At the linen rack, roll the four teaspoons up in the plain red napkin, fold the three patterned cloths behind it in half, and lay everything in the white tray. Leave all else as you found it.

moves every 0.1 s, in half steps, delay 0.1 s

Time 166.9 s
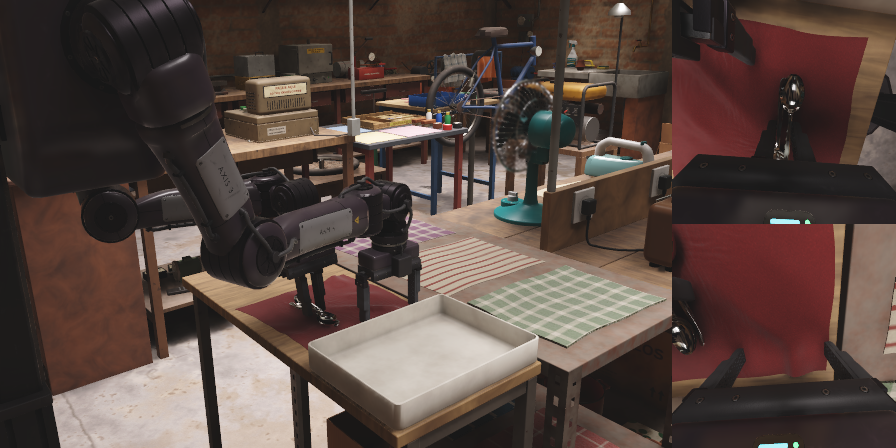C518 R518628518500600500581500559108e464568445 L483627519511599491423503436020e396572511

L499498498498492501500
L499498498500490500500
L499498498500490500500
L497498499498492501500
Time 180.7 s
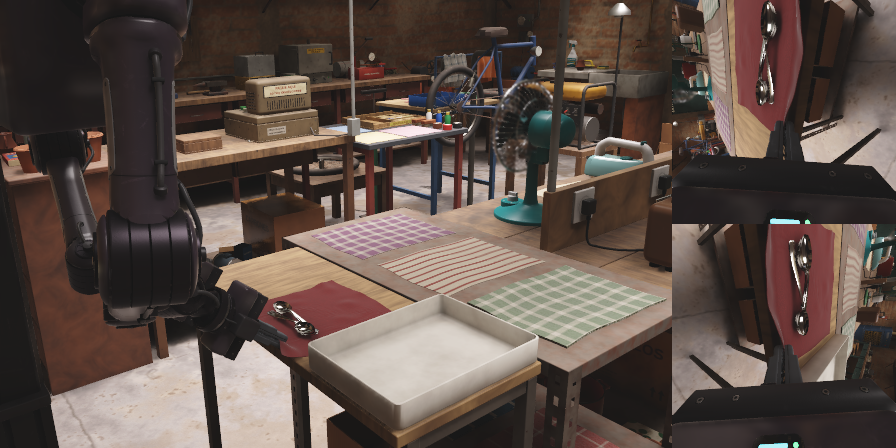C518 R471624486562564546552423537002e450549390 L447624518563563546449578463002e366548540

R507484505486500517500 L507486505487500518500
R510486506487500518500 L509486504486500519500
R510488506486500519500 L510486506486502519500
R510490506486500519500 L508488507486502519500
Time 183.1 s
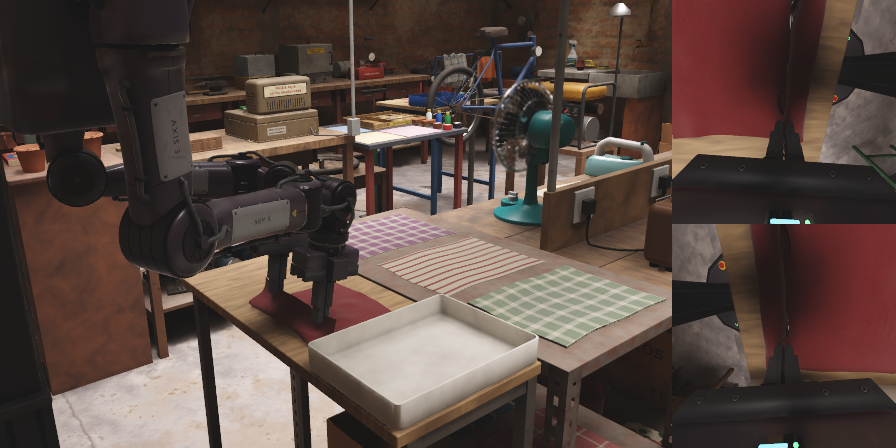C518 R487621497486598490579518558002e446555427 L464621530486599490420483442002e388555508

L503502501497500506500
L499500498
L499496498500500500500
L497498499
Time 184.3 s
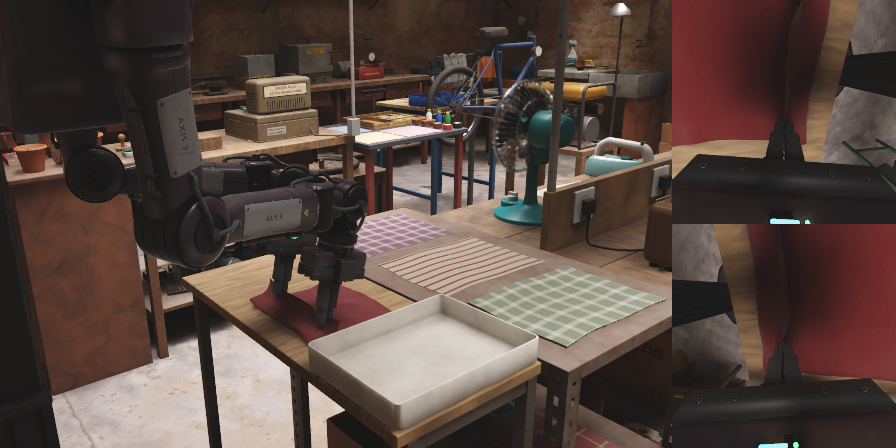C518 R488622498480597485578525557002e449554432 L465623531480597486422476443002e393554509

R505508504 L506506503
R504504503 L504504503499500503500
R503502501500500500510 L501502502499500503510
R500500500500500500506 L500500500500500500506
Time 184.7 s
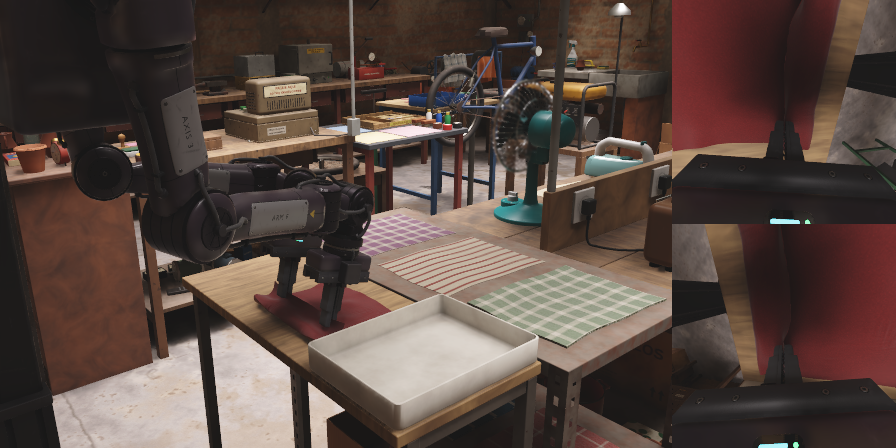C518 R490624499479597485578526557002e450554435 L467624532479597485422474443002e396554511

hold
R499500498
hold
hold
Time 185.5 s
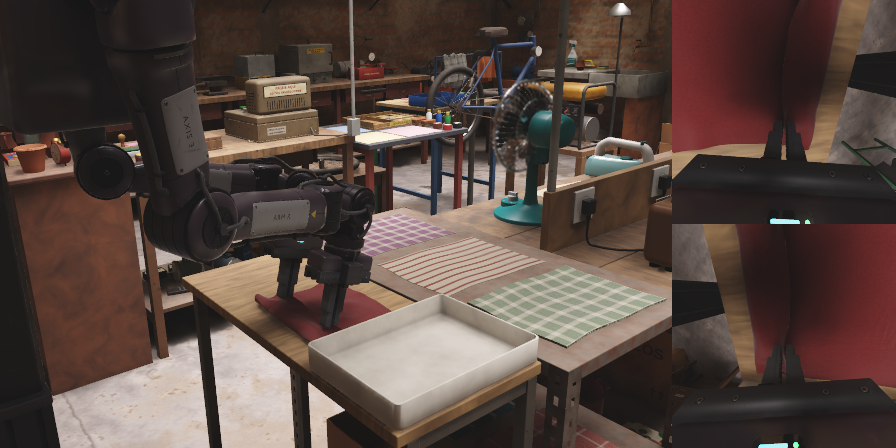C518 R490624499479597485578526557006e450554435 L467625533479597485422474443005e396554511

R500500500 L500498500
R501500502 L501500502
R502500504 L504500503
R505502504501500497500 L506500506501500497500
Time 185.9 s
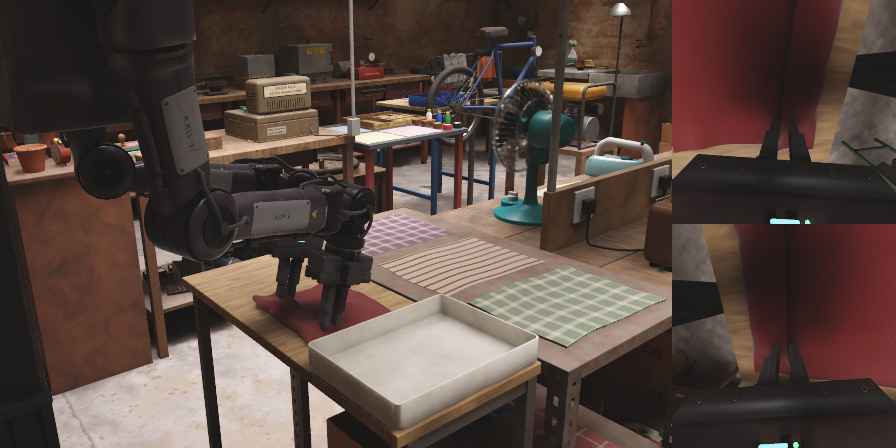C518 R490624500479597485578526557012e450554436 L468625533479597485422474443012e397553511

R510502506 L508500507503500496500
R511500508503500496500 L508502507503500496500
R512500509 L511500508503500496500
R511500508503500496500 L512500509503500496500
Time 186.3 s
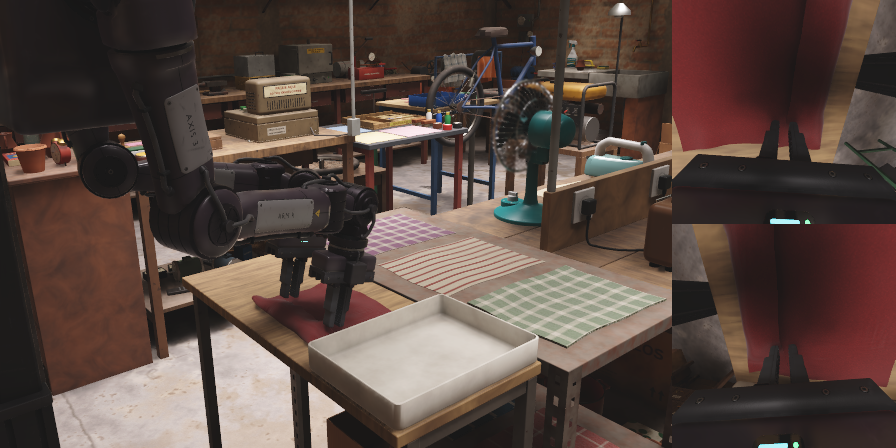C518 R492625501481597486578524557012e452553437 L470625534481597486421476443012e398553512

R512498509504500495507 L512500509504500495507
R515496510504500495500 L512496509504500495500
R515494510503500494512 L514494508503500494512
R515492510505500493500 L514490508505500493500
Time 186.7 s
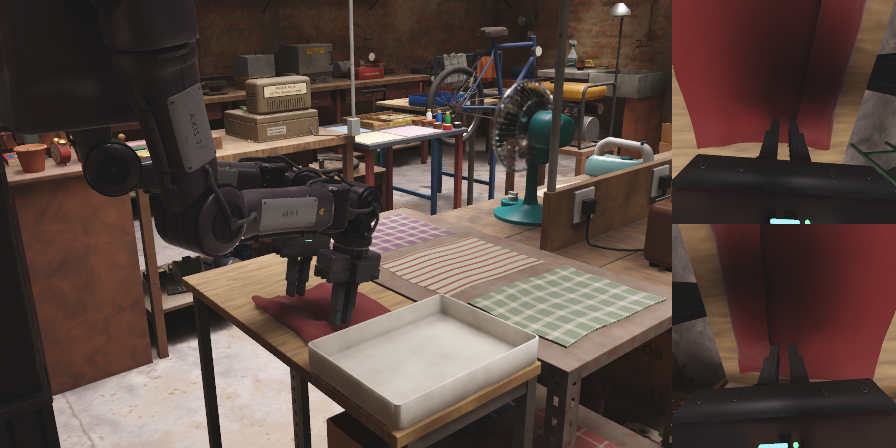C518 R496625504483598488579520558012e453553438 L473625537484598489421480442012e399553514

R517488511507500492512 L515486510505500493517
R518486513507500492500 L515486510505500493500
R518486513505500493500 L514486508507500492500
R511490508 L507490505
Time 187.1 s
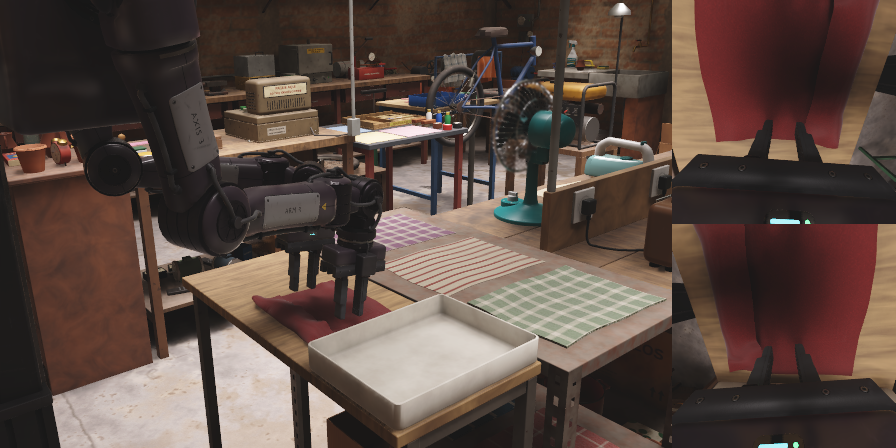C518 R500623507489599492580513559030e454553438 L476623539489599492420487442030e398553516

R501494502501500497500 L501496502
R497498499
hold
hold
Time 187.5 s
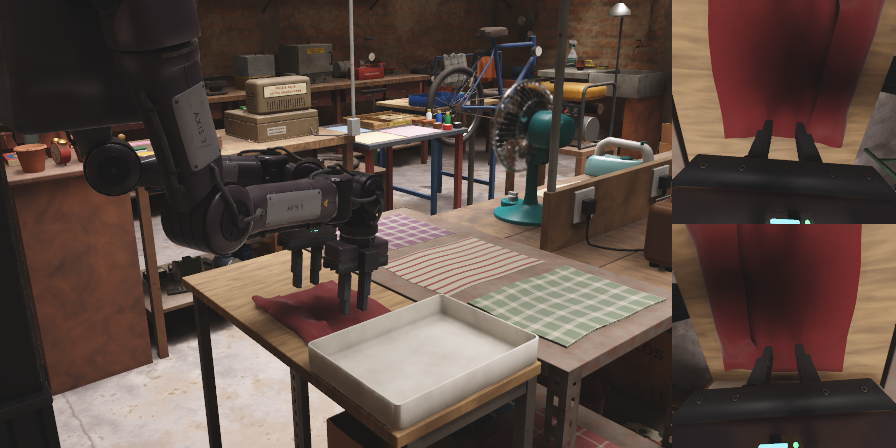C518 R501622508492599493580511559030e455553438 L478622540492599494420490441030e398553516

hold
hold
R496498497 L497498499
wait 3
R521500509504500498504 L519498510503500496503
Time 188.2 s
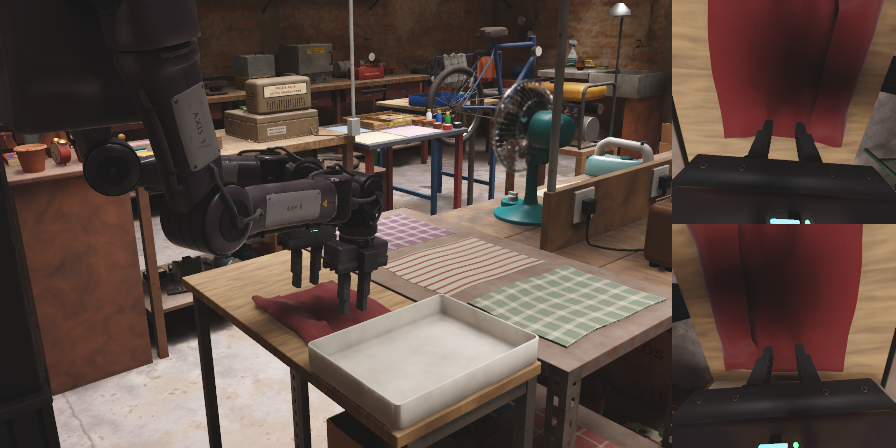C518 R501621508492599493580511559030e455553437 L478622540491599494420490442030e398553516

R540500519504500495507 L538500520503500494507
R545502523503500494500 L543502524503500494500
R543504520503500494510 L539502522504500495510
R534502516504500495500 L533502518504500495500
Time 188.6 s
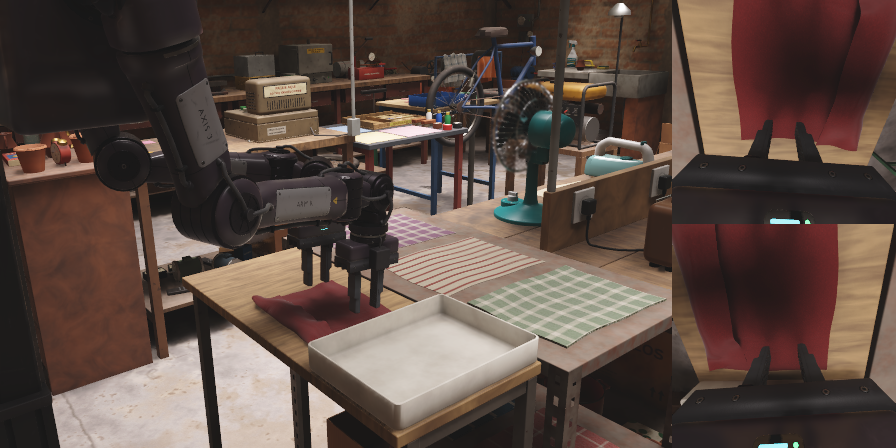C518 R508622511494600496580507559037e458551441 L484622544495600496419493441030e403551520

R526502511504500495504 L526504513503500494504
R521504509504500495500 L517504511
R516506507 L514504508503500496500
R511508508503500496500 L513506507
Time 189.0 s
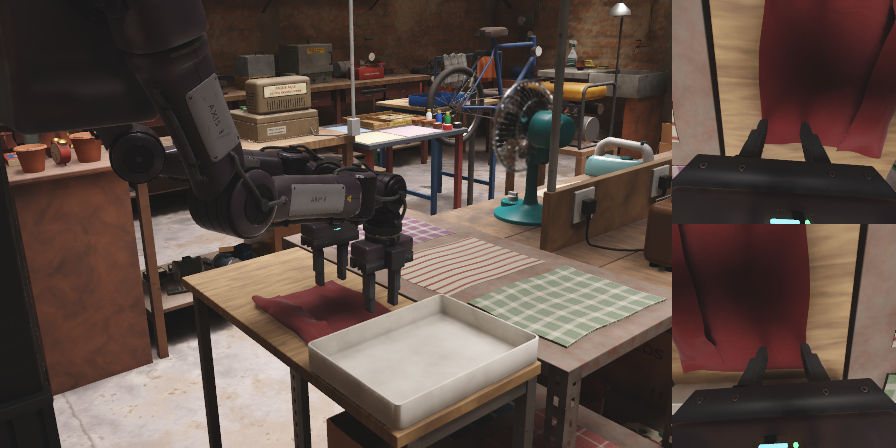C518 R515623514498600498581503559044e462550444 L491624548498600498419497441044e407549523

R506510503 L507512505502500499500
R504512503 L504512503502500499500
R501512502 L501512502501500497500
R500508500 L500508500
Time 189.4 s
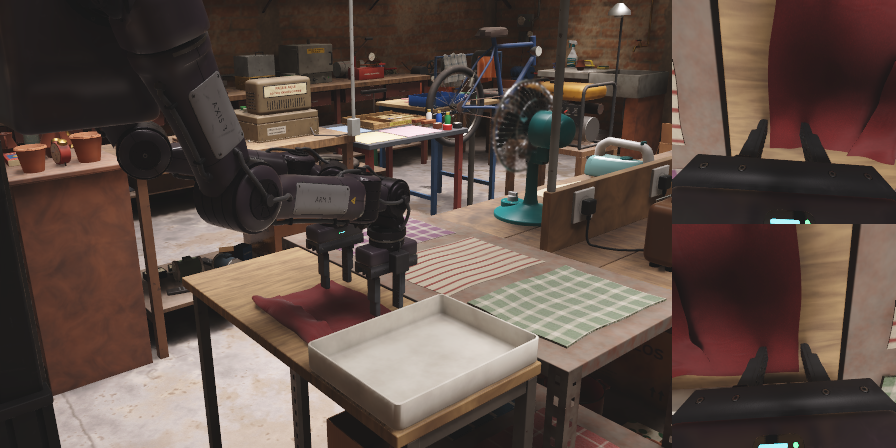C518 R517626516499600499581501559044e464549446 L493626549499600500419499441044e410548525

R499506498 L499506498
R499506498 L499506498
R497506499 L497504499
R497502499
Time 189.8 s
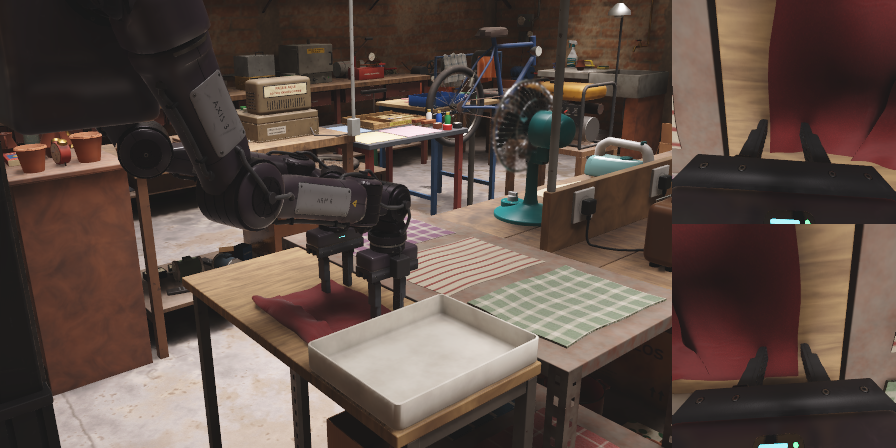C518 R517628516499600499581501559044e464548447 L493628549500600500419500441044e410547526

hold
L499502498
hold
hold
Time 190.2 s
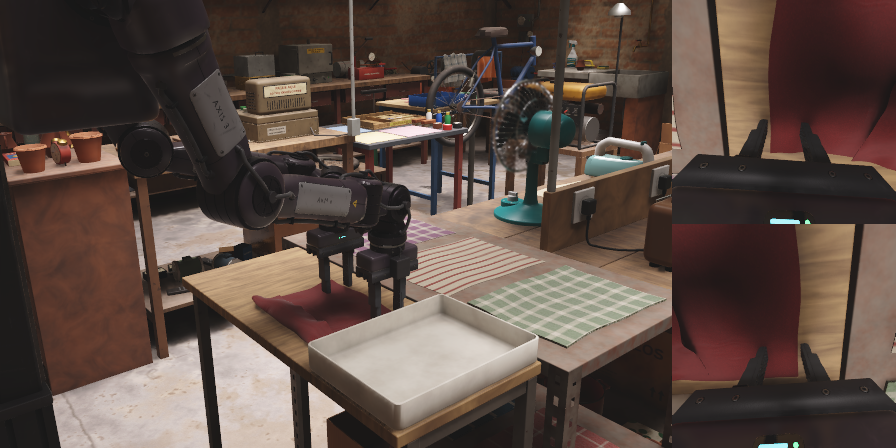C518 R517628516499600499581501559044e464548447 L493628549500600500419500441044e410547526

R498502496502500499496 L497502499500500500496
hold
L496502497
hold
hold
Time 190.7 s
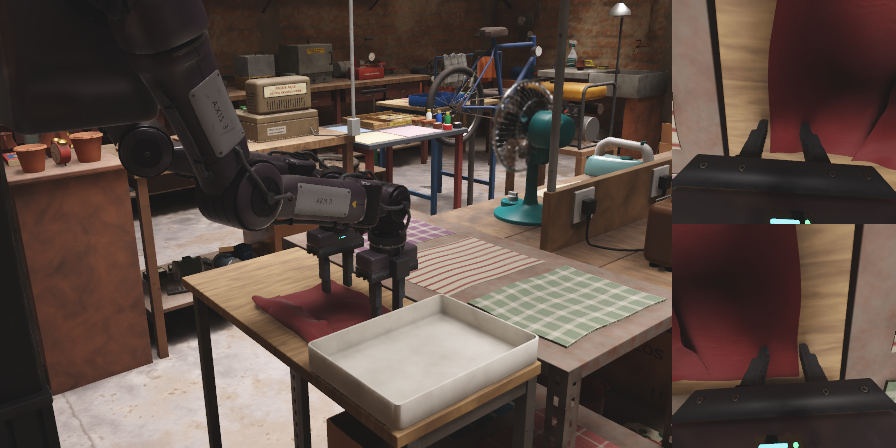C518 R517628516499600500581501559040e464548447 L493628549500600499419499441040e411547526

hold
hold
hold
hold
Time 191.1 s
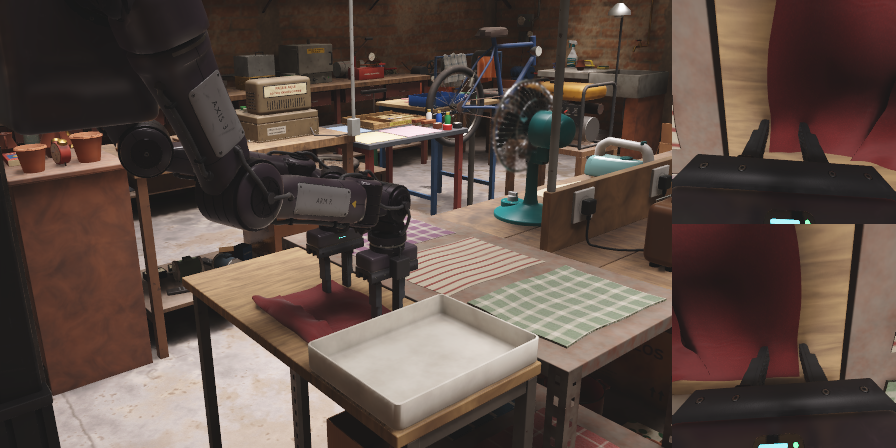C518 R517628516499600500581501559040e464548447 L493628549500600500419499441040e411547526

hold
hold
hold
hold
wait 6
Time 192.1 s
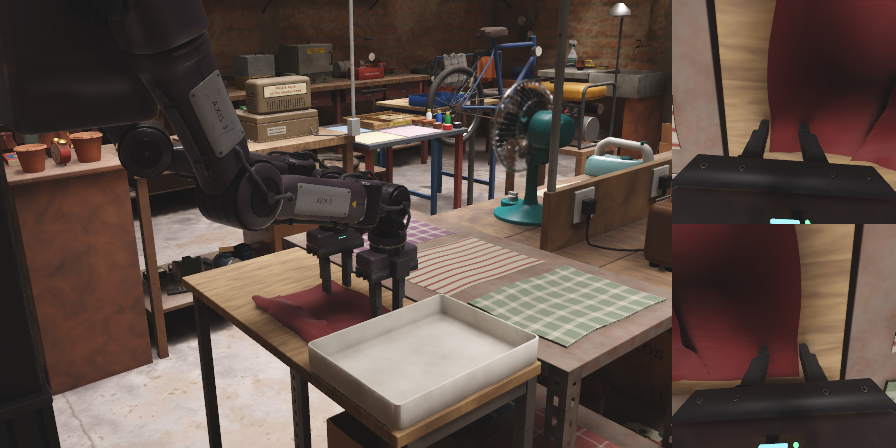C518 R517628516499600500581501559040e464548447 L493628549500600500419499441040e411547526

hold
hold
hold
hold
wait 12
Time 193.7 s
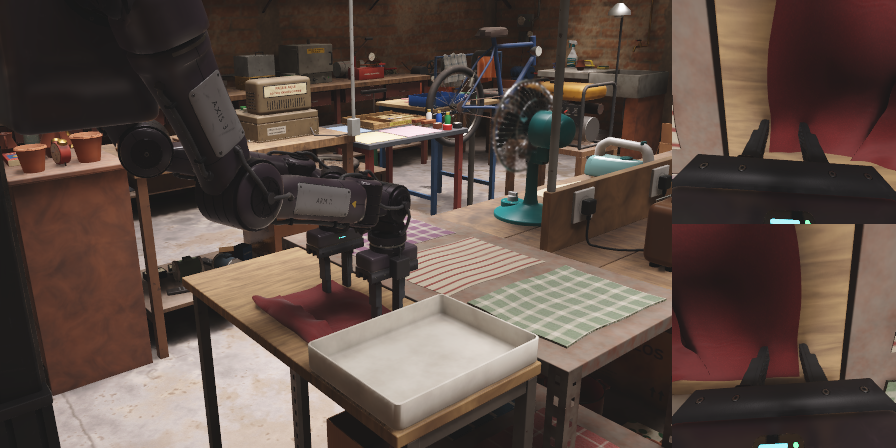C518 R517628516499600500581501559040e464548447 L493628549500600500419499441040e411547526

hold
hold
hold
hold
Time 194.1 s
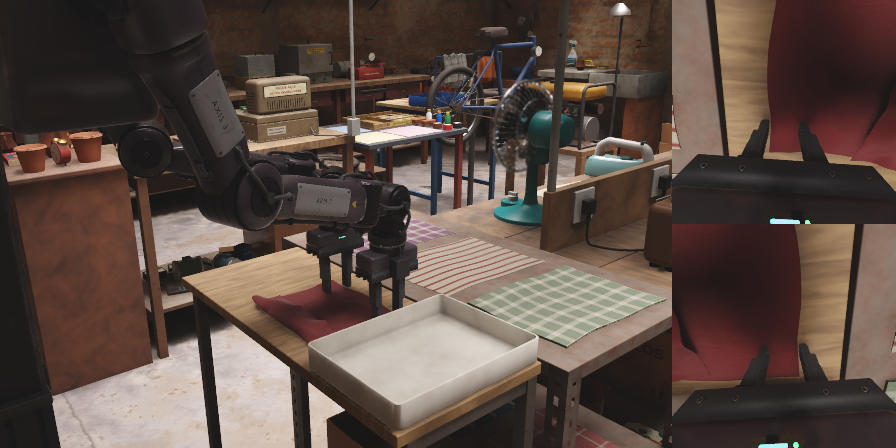C518 R517628516499600500581501559040e464548447 L493628549500600500419499441040e411547526

hold
hold
hold
hold
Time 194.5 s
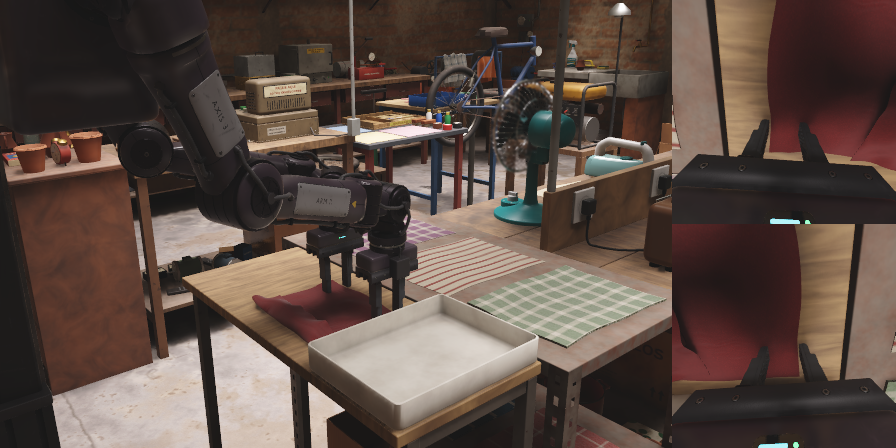C518 R517628516499600500581501559040e464548447 L493628549500600500419499441040e411547526

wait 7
R496502497500500500495 L497502499502500499496
L496502497
R495502496499500498490 L494502497500500500491
R493502495499500498490 L493502495
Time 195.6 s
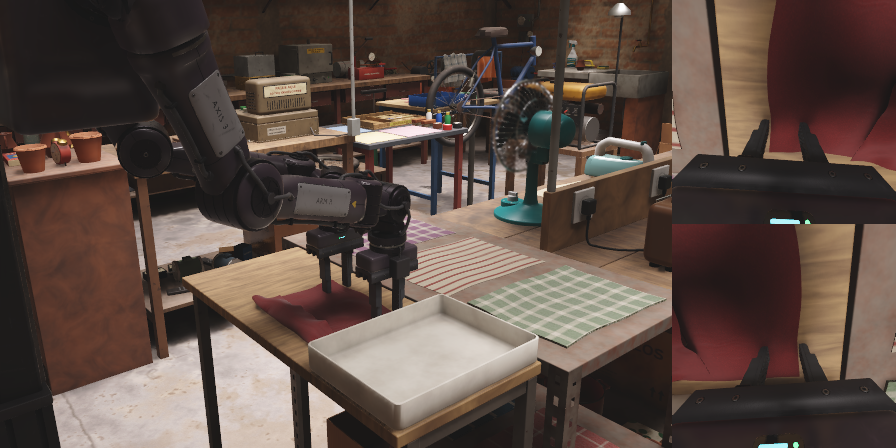C518 R517628516499600500581501559040e464548447 L493628549500600500419500441040e410547526

R494502494500500500497 L493502495500500500490
R494502494 L493502495
R494502494500500500497 L494502497500500500490
R494502494 L494502497
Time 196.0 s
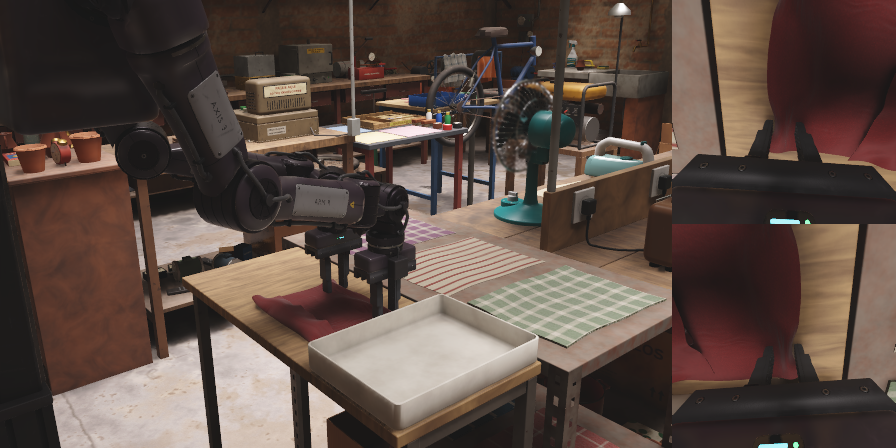C518 R516628516499600500581501559027e463549446 L492628548500600500419500441029e409548525

R494502494 L494502497
R493502495 L493502495
R493502495 L493502495
hold
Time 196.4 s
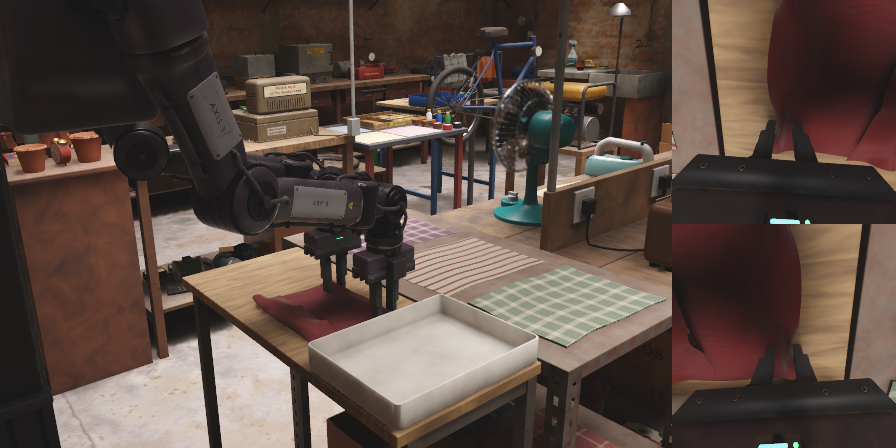C518 R516628515499600500581501559024e463549445 L492628548500600500419500441023e409548525

L495502498
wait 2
R497500495500500500495 L495500498500500500496
R495500496500500500490 L495500498500500500490
R495500496 L495500498500500500490
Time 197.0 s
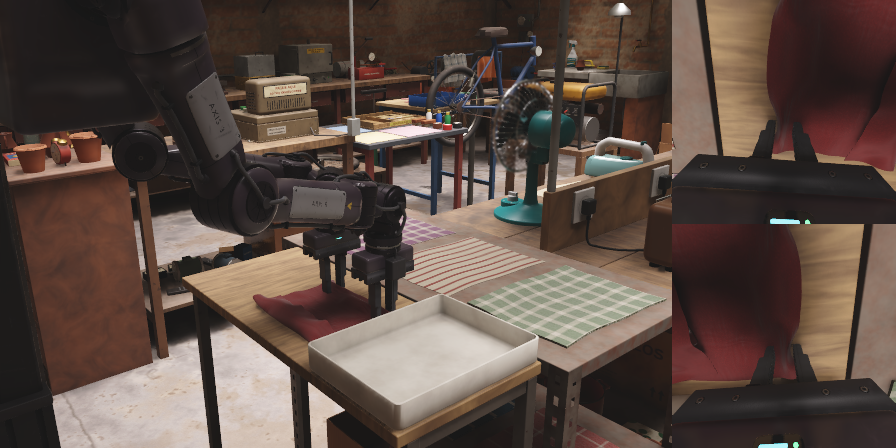C518 R515628515499600500581501559024e462549445 L491628548500600500419500441023e408548525

R494500494500500500490 L494500497500500500490
R495500496500500500496 L493500495
R495500496500500500493 L494500497499500498494
R495500496 L494500497
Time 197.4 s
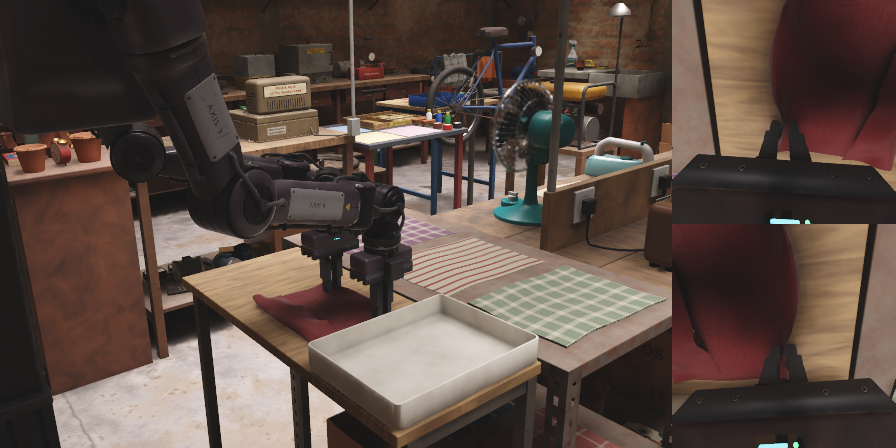C518 R514628514499600500581501559010e462550444 L490628547499600500419499441013e407549524

R495500496500500500495 L495500496500500500494
R494500494 L495500496
R494500494 L495500496502498499495
R495500496 L494500497
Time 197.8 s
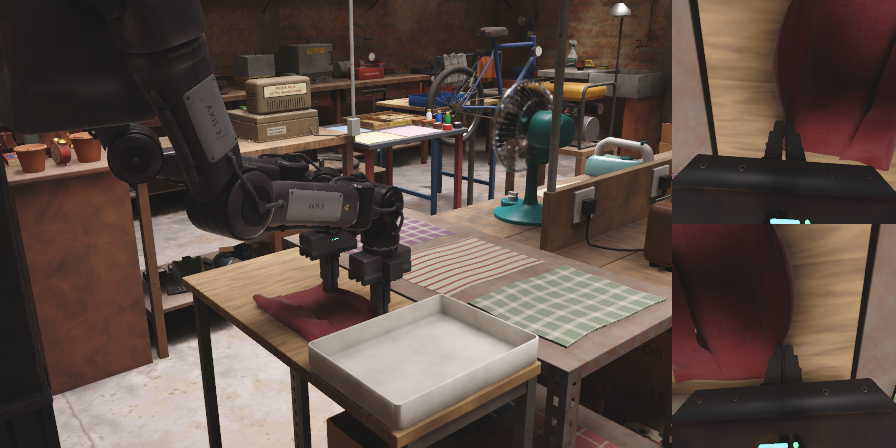C518 R514628514499600500581501559002e461550443 L490628547500600499419500441004e406549524

R496500497 L495500498500500500500
R496500497
hold
hold
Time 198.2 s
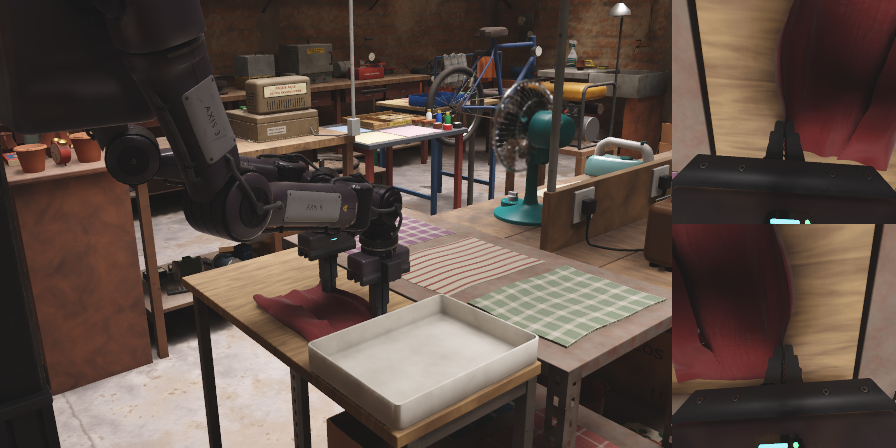C518 R513628513499600500581501559002e461551443 L489628546500600500419500441002e405550524

hold
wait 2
R496486497501500497500 L495486496501500497500
R493472495503500494500 L493472495504500495500
R489466492505500493500 L489466492506500494500
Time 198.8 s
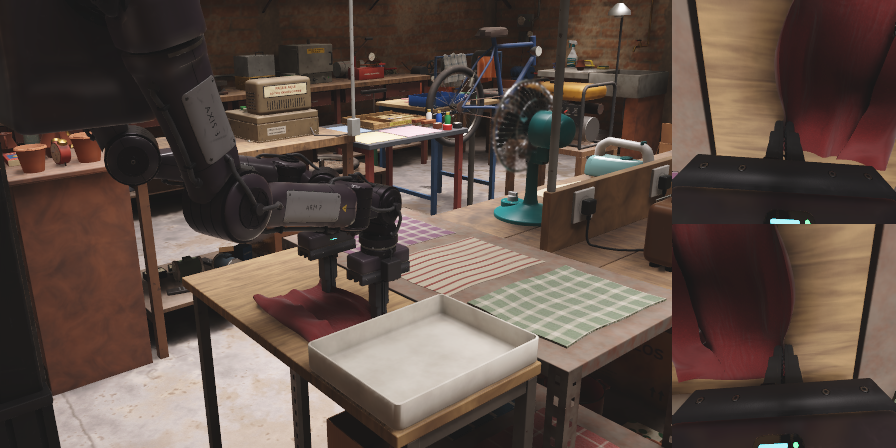C518 R513627513500600500581500559002e460551442 L489627546501600500419500441002e404550523

R486468492506500494500 L486468492505500493500
R486470492506500494500 L486470492505500493500
R486472492505500493500 L486472492505500493500
R485472490504500491500 L485472490505500493500
